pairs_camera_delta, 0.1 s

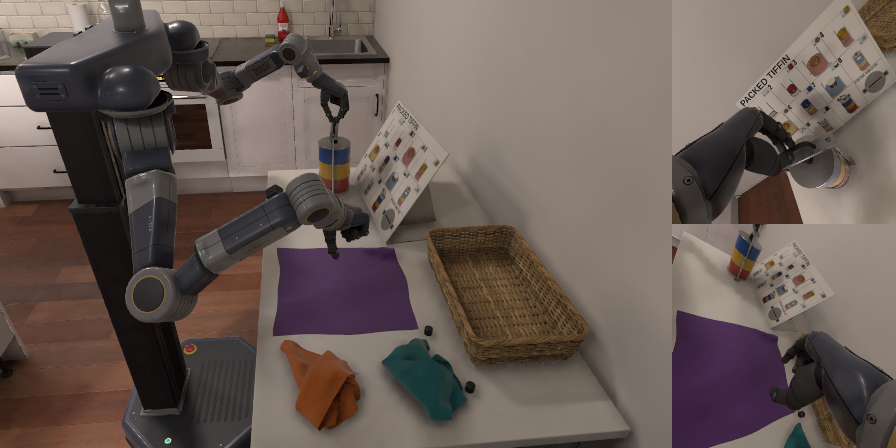R 14 45 983, 7 76 65, 49 -59 64, 26, tips 15 19 124, 15 75 125, 7 44 74, -10 41 66, -21 39 60. L -3 -327 1421, 3 83 56, -100 5 -2, 2, tips 16 -36 124, 25 -52 125, 6 -54 125, -10 -43 56, -22 -42 51. Base. Camera 1604, 0 -83 -55

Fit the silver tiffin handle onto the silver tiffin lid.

R: position x=+0 y=+0 z=+0 rotation rx=+0.0 ry=-0.1 rz=+0.0 grip=+1 thumb thumb_x=+0 thumb_y=+0 thumb_z=+0 index index_x=+0 index_y=-1 index_z=+0 middle middle_x=+0 middle_y=+0 middle_z=+0 ring ring_x=+0 ring_y=+0 ring_z=+0 little little_x=+0 little_y=+0 little_z=+0 | L: position x=+0 y=+2 z=+2 grip=-2 thumb thumb_x=+4 thumb_y=-21 thumb_z=-8 index index_x=-4 index_y=+12 index_z=-6 middle middle_x=-1 middle_y=+8 middle_z=-4 ring ring_x=+0 ring_y=+0 ring_z=+0 little little_x=+0 little_y=+0 little_z=+0 | base forward=+0 left=+0 turn_left=+0.0
